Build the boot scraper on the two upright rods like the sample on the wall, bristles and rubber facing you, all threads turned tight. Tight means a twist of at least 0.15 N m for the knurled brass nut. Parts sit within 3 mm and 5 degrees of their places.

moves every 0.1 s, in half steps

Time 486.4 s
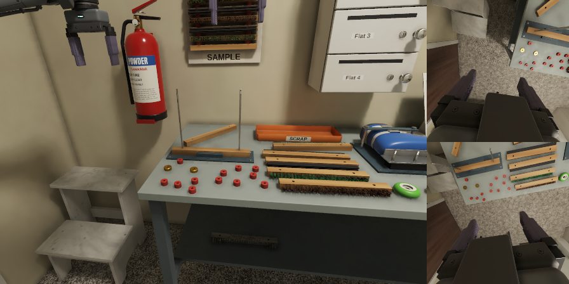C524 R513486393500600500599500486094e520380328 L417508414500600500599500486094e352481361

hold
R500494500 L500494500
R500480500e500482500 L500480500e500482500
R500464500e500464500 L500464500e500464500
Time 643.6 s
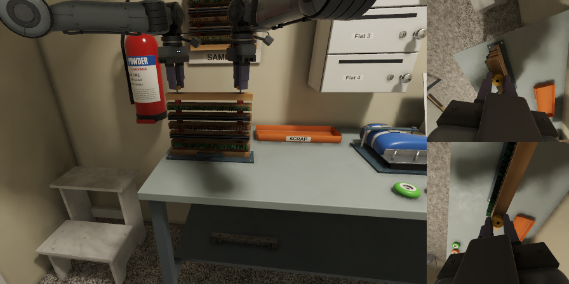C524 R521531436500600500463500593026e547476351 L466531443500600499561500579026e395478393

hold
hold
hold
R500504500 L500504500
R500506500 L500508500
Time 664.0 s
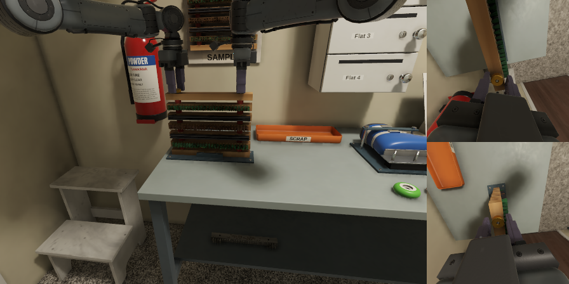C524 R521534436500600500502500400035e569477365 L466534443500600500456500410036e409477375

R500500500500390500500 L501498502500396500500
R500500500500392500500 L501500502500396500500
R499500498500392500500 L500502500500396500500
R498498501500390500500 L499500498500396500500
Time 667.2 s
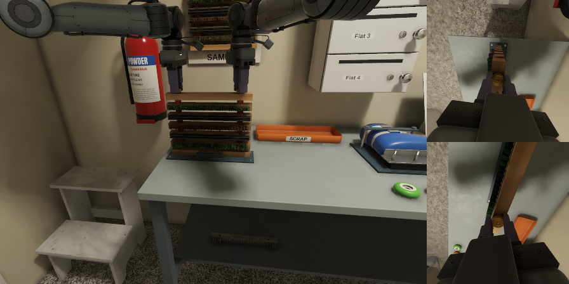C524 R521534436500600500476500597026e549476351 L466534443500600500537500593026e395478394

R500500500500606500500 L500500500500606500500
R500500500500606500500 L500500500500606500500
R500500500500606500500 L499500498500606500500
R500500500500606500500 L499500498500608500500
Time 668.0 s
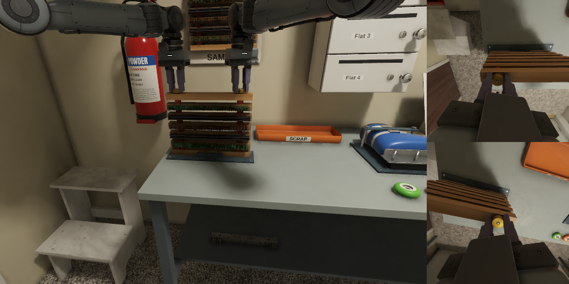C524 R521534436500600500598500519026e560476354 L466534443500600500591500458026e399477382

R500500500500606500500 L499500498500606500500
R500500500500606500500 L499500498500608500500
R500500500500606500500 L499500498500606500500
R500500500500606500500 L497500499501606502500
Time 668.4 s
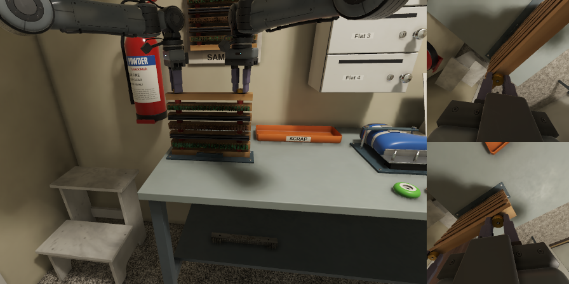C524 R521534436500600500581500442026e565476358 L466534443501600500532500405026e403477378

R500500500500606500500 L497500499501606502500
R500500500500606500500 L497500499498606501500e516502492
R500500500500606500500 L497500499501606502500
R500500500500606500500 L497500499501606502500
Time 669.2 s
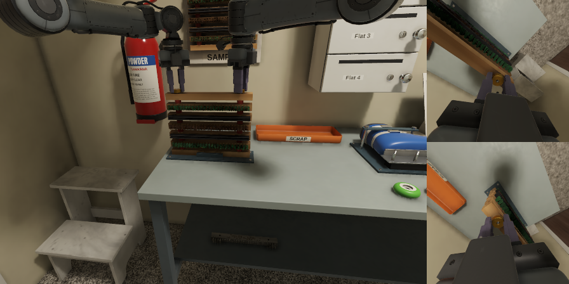C524 R521534436500600500437500422026e571477368 L466534443500600500403500474026e413478374

R500500500500606500500 L498500501500606500500
R500500500500604500500 L498500501500604500500
R500500500499570498500 L498500501500570500500
R500500500499526498500 L500500500500526500500
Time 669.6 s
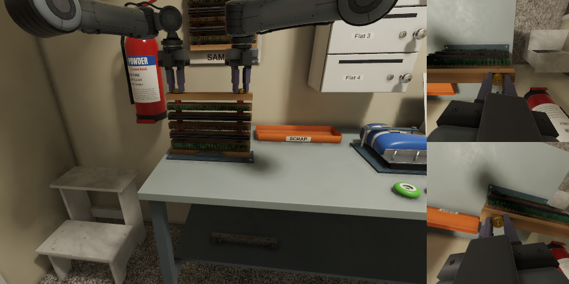C524 R521534436500600500404500473026e573477374 L466534443500600500406500534026e419478373

R500500500500506500500
L500500500500500500500
R500500500500498500510 L500500500500500500510
R500500500500498500509
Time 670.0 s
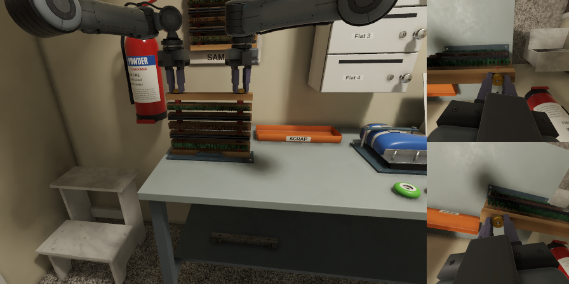C524 R521534436500600500404500473026e574477374 L466534443500600500406500535026e419478373

hold
hold
hold
hold
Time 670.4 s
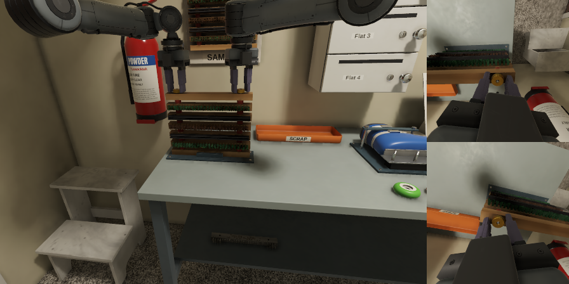C524 R521534436500600500404500473035e574477374 L466534443500600500406500535036e419478373

R500500500500498500500 L500498500500496500500
R500500500500464500500 L500498500500462500500
R500500500500422500500 L500500500500420500500
R499500498500400500500 L500502500500396500500
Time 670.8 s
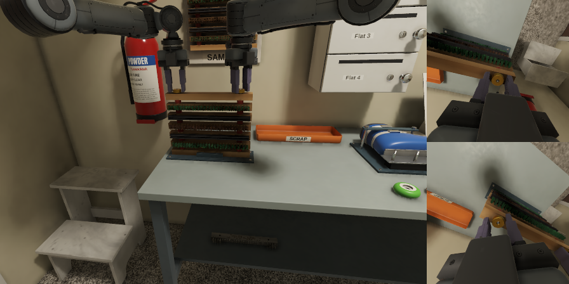C524 R521534436500600500421500439035e573477372 L466534443500600500400500495036e416478373

R500500500500396500500 L498500501500390500500
R501500502500396500500 L500500500500392500500
R500500500500394500500 L500500500500392500500
R500498500500394500500 L500500500500390500500
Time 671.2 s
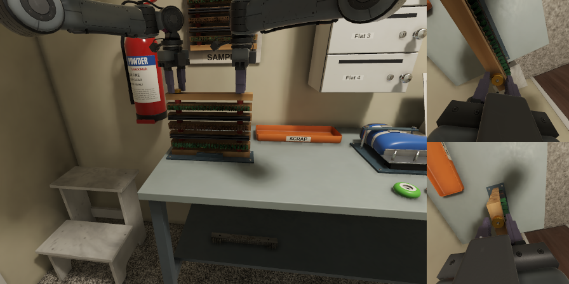C524 R521534436500600500489500401035e570477366 L466534443500600500436500423036e409478375

R500498500500396500500 L500500500500390500500
R500500500500396500500 L500500500500392500500
R500502500498394501500 L500500500500392500500
R500500500498394501500 L500500500500390500500
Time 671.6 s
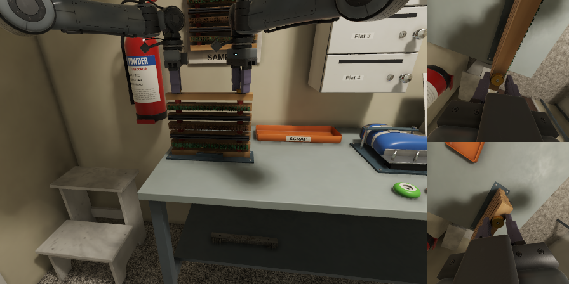C524 R521534436500600500564499423035e567477360 L466534443500600500515500401036e404477377

R500500500501396502500 L500500500500390500500
R500500500501396502500 L500500500500392500500
R499500498500394500500 L500500500500392500500
R500500500500394500500 L500500500500390500500
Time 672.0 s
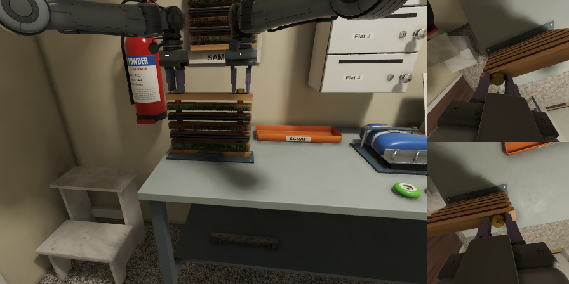C524 R521534435500600500600500493035e562476355 L466534443500600500583500445036e400477381

R501500502500396500500 L500500500500390500500
R500500500500396500500 L500500500500392500500
R500500500500396500500 L500500500500392500500
R500500500500396500500 L500500500500392500500
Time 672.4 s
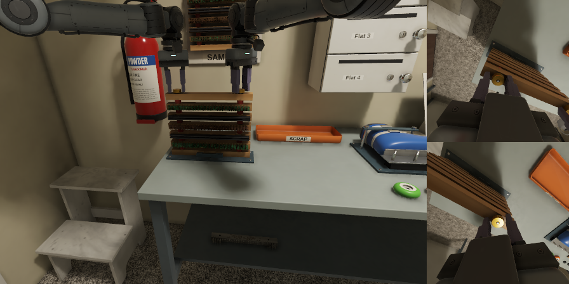C524 R521534436500600500575500567035e558476353 L466534443500600500597500524036e397478386

R500500500500396500500 L500500500500390500500
R500500500500396500500 L500500500500390500500
R500500500500396500500 L500500500500392500500
R500500500500394500500 L500500500500392500500
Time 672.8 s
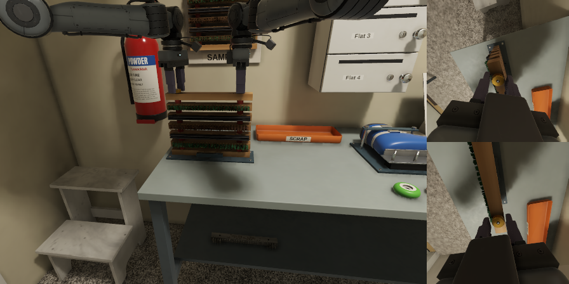C524 R521534436500600500504500600035e552476352 L466534443500600500547500588036e395478392

R500500500500394500500 L500500500500392500500
R498500501500396500500 L501500502500390500500
R498500501500400500500 L500500500500394500500
R500500500500432500500 L500500500500428500500
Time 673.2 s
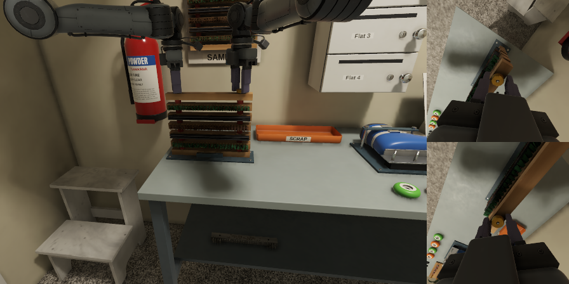C524 R521534436500600500434500575035e546477352 L466534443500600500471500596036e395478399

R502500499500472500500 L500500500500472500500
hold
R500500500500502500477 L500498500500502500477
hold
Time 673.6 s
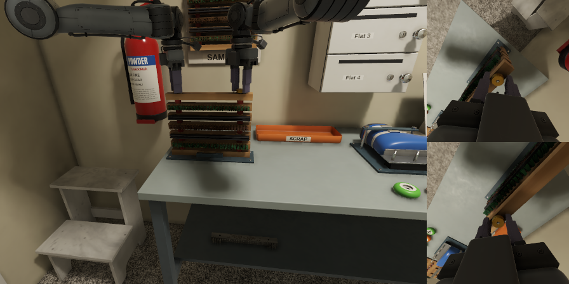C524 R521534436500600500430500572035e545477352 L466534443500600500465500594036e395478400

hold
hold
hold
hold
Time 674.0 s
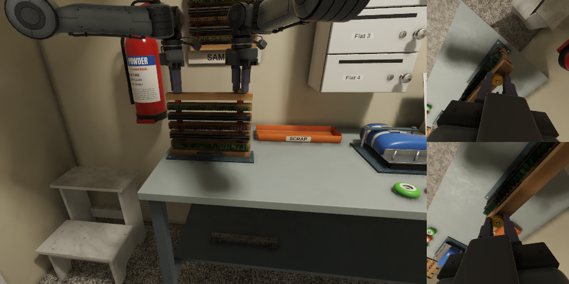C524 R521534436500600500430500572026e545477352 L466534443500600500466500594026e395478400

R500500500500502500500 L500500500500502500500
R500500500500536500500 L500500500500536500500
R500500500500580500500 L500500500500580500500
R500500500500602500500 L500500500500602500500
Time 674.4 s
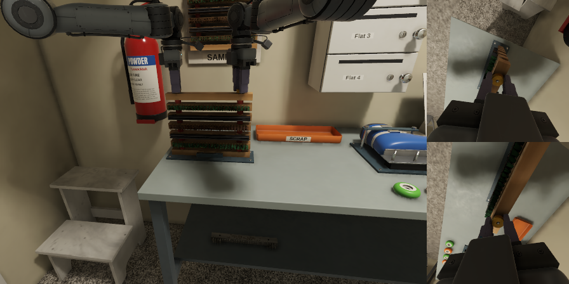C524 R521534436500600500464500593026e548477352 L466534443500600500505500600026e395478397

R500500500500606500500 L502500499500606500500
R500500500500606500500 L502500499500606500500
R500500500500606500500 L502500499500606500500
R500500500500606500500 L502500499500606500500
